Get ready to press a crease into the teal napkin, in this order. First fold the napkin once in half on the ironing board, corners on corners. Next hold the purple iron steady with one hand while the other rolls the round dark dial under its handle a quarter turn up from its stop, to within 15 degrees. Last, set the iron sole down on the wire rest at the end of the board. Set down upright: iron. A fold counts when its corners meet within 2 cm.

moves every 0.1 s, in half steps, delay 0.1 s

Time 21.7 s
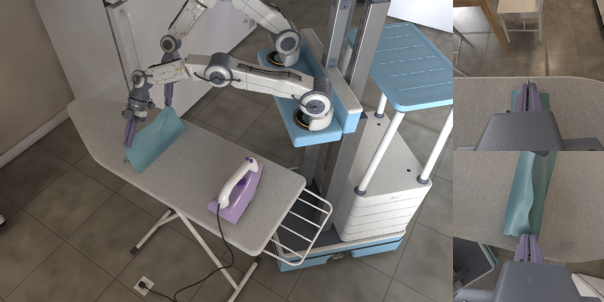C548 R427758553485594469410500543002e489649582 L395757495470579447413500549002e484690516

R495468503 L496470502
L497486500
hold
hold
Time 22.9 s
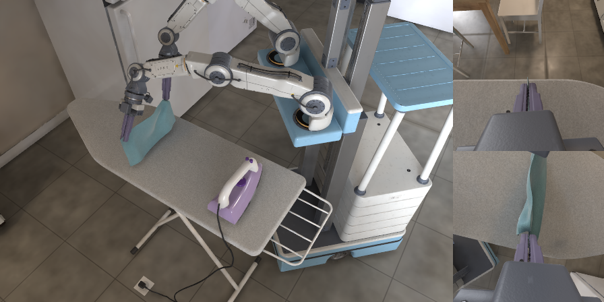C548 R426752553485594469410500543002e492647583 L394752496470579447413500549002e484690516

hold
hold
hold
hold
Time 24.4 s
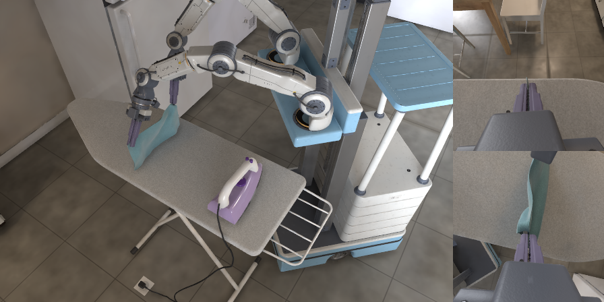C548 R436754548485594468410500543002e497644580 L401755491469578446413499549002e488677514

R573556457 L565556463
R569564462 L561562468
R560568467 L554564470
R553568471 L549564473
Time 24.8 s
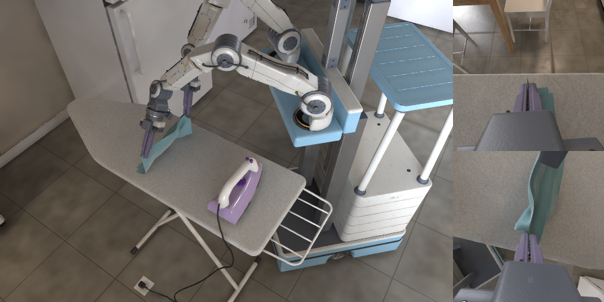C548 R449763540484593468410499543002e498644575 L413765485469578446413499549002e491670511

R543568477 L545560475
R541568480 L541558477
R533562483 L534552482
R527552486 L527544486
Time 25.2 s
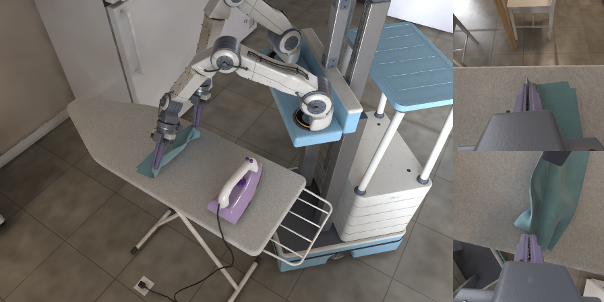C548 R457775535484594468410500543002e494649568 L421775480469578446413500549002e490671509

R515532492 L518528491
hold
R501504498
hold
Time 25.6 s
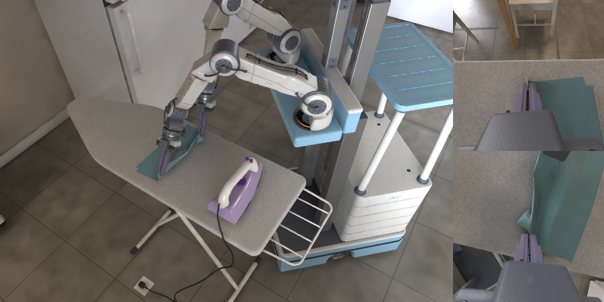C548 R461782533484593468410499543002e492653564 L425781478469578446413500549002e489673508

hold
hold
R489480507 L490482505
R476460513 L480462512
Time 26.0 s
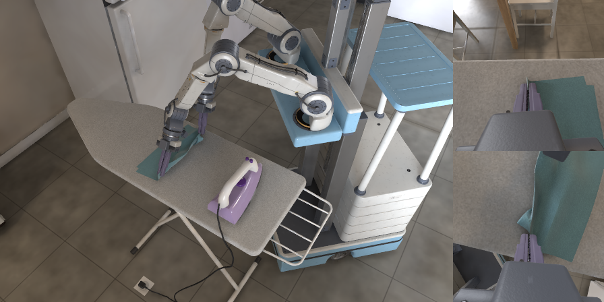C548 R461782533484593468410499543002e492653564 L425781478469578446413500549002e489673508

R462440520 L469442518
R458434525 L462434520
R450430528 L457432523498500499500
R446430533 L451430527
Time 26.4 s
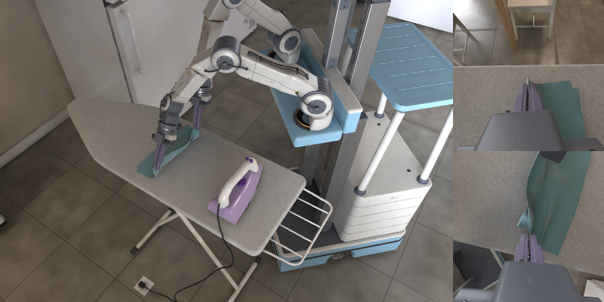C548 R455774536484593468410499543002e494648569 L420773481469578446413500549002e490670509

R442432535 L447432531
R439438538 L444436532
R434446541 L440442533
R430454543 L438450534
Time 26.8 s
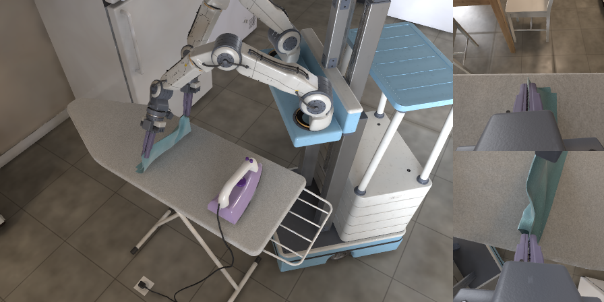C548 R446762542484593468410500543002e497644576 L411761486470578446413500549002e491670512

R428464541 L435460537
R428474541 L435468537
R435484537 L440476533499500502500
R444490532 L450482528
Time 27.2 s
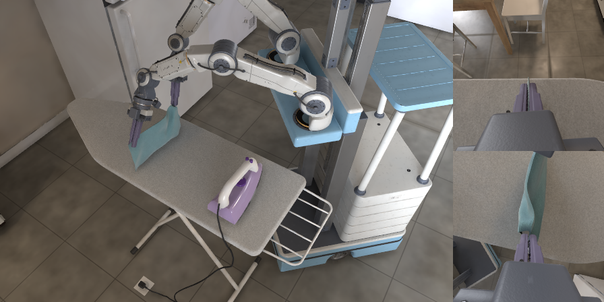C548 R433755549484593468410500543002e495645581 L400754492470579446413501549002e487679514

R465494520 L468488520
R482496511502502501500
hold
hold
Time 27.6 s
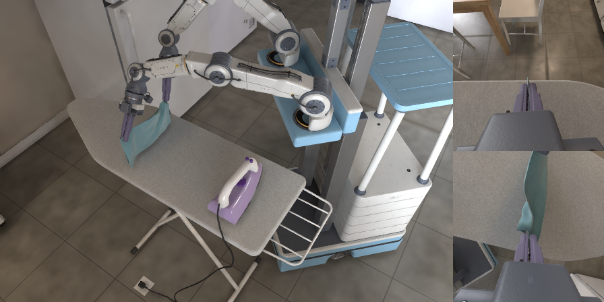C548 R426754553484594468410500543002e492647583 L393751496470578446413500549002e484690517

hold
hold
hold
hold
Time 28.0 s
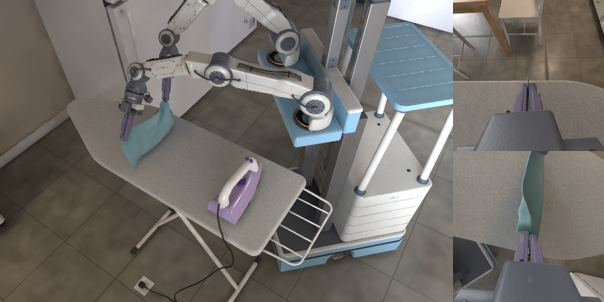C548 R426754553484594469410499544002e492647583 L393751496469578445413500549002e484690517

hold
hold
R508518494 L515510489502500501500
R518534489500498500500 L534522479
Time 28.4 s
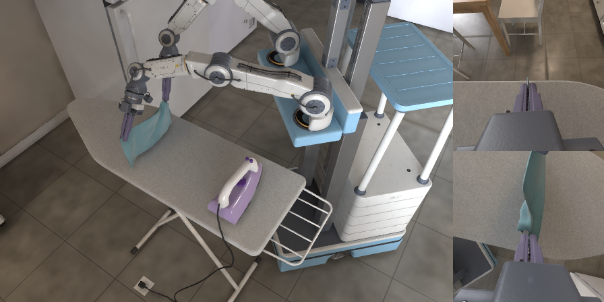C548 R426754553484594469410499544002e492647583 L393751496469578445413500549002e484690517

R530550483 L553532469
R537552479 L564536465
R546550473 L571540463501500498500
R554542470 L572542461
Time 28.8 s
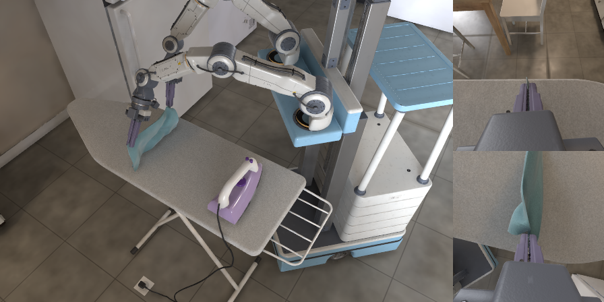C548 R430761551484594468410499543002e490649581 L401756491468578446413499549002e487678514

R560540467 L569548462
R560540467 L564554465
R558544465498498499500 L558560468
R553548469 L553564471
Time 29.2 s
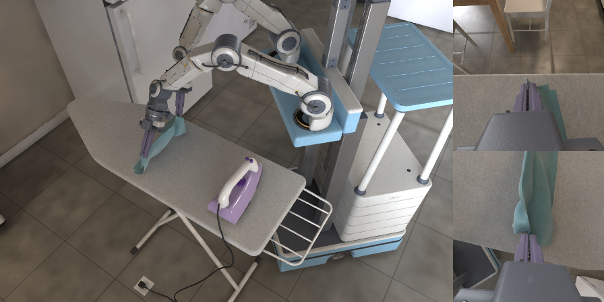C548 R439768545484594469410499543002e491649577 L412764485469578446413499549002e491670511

R546552473 L545562475
R538554480 L539560478
R530548486 L532554480
R522542490 L527546486
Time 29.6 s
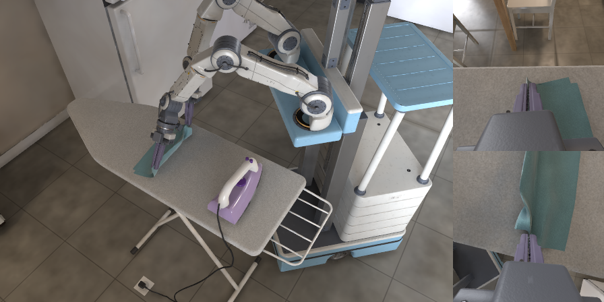C548 R448777540485593468409500542002e489652572 L421775480469578446413500549002e490671509

R512526495 L516530490
L508514496
hold
hold
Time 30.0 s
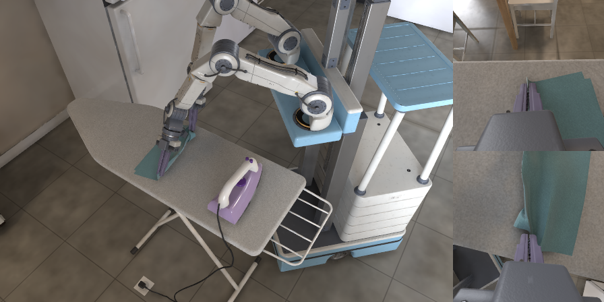C548 R451783539485593468409500542002e487655570 L424781478469578446413500549002e489673508

hold
hold
R500500500500502500528
hold
hold
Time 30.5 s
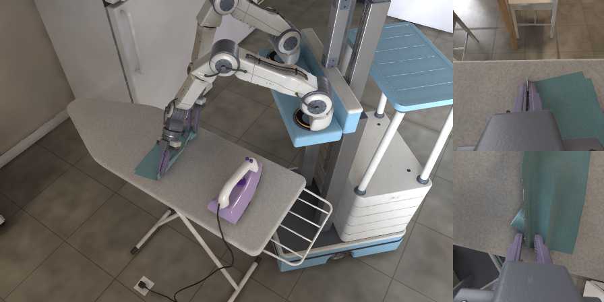C548 R451783539484593468410500543030e487655570 L424781478469578446413500549002e489673508

hold
R500500500500498500510
R500498500
R501492498500500500510
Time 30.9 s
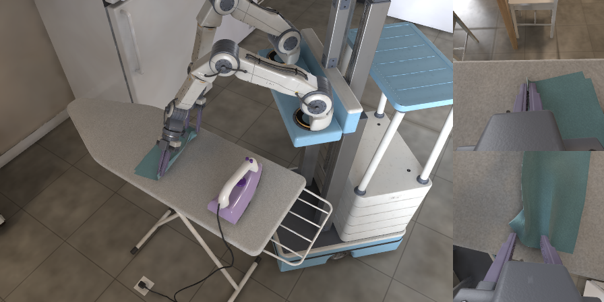C548 R451783539485593468409500542040e487655570 L424781478469578446413500549002e489673508

R508482494
R516472490500500500510
R524468487
R524470487
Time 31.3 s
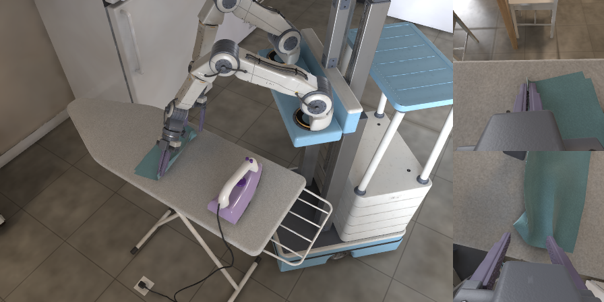C548 R452779538484593468409500542060e489653569 L424781478469578446413500549002e489673508

R516480490
hold
hold
hold
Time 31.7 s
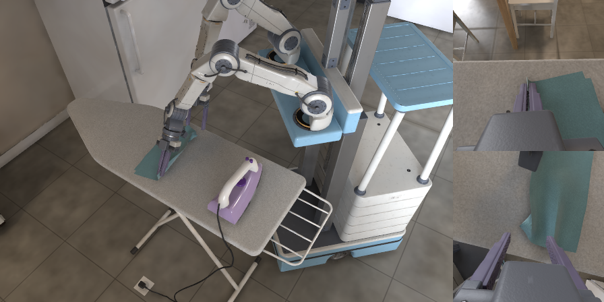C548 R455776536485593468409500542060e493650569 L424781478469578446413500549002e489673508

R504514495500500497492
R508530491497500495490
R508538488
R505536491
R503530497498500499500
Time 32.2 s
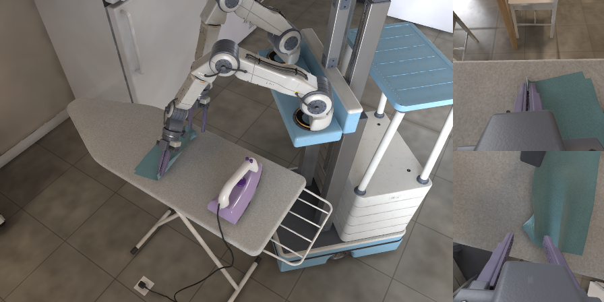C548 R456780535487593467409502542050e490653568 L424781478469578446413500549002e489673508

R503528500
R500518500
R500510500
hold
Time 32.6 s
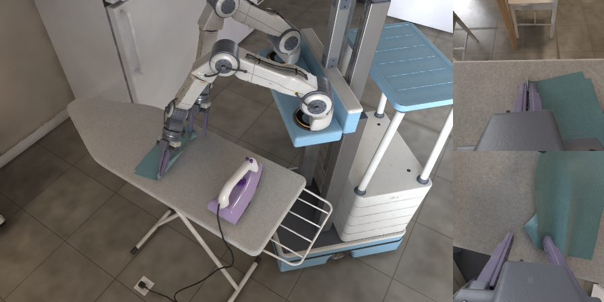C548 R456785535487593466409503542050e487657566 L424781478469578446413500549002e489673508

hold
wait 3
R502502501
R508502499
R514502499
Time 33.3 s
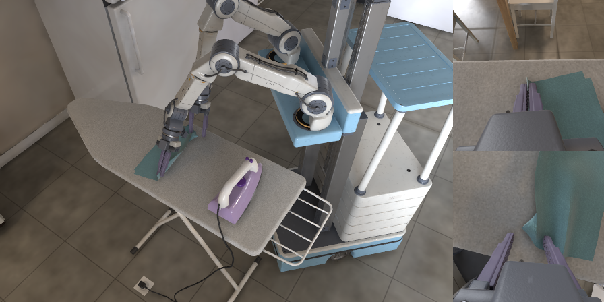C548 R456785535487593466409503542050e487657566 L424781478469578446413500549002e489673508

R520502498
R523502498
R524502497
R524502497
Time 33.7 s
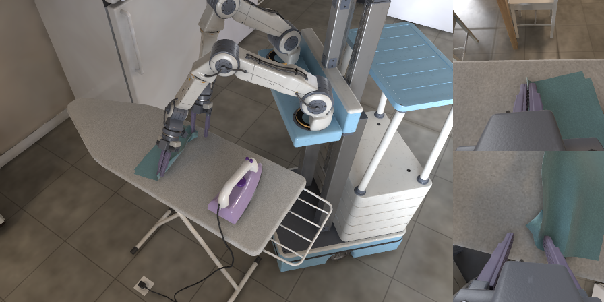C548 R459786534487593466409503542050e488656565 L424781478469578446413500549002e489673508

R524502497
R520502498
R516504500
hold
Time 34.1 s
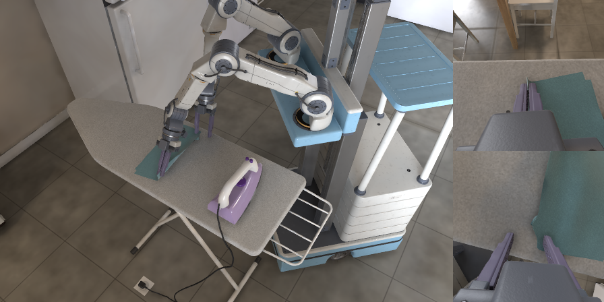C548 R463786534487593466409502542050e489656564 L424781478469578446413500549002e489673508

hold
hold
R500498500500500500500
R497486497501502498500
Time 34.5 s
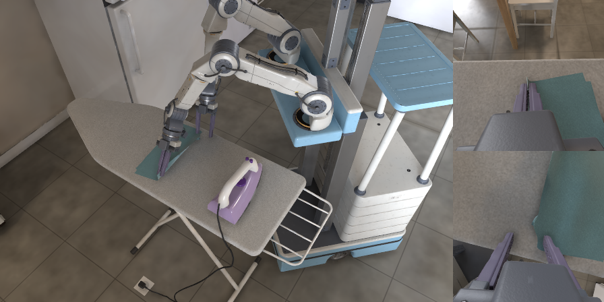C548 R463786534487593466409502542050e489655564 L424781478469578446413500549002e489673508

R490472494501504498495
R477472475503506500500
R464482459504506501495
R457496445
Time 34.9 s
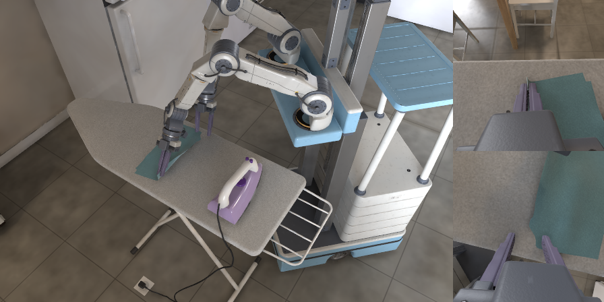C548 R462782533486594467410502544045e492653564 L424781478469578446413500549002e489673508

R457504445504504501496
R468514457
R479522472502502501492
R488520490
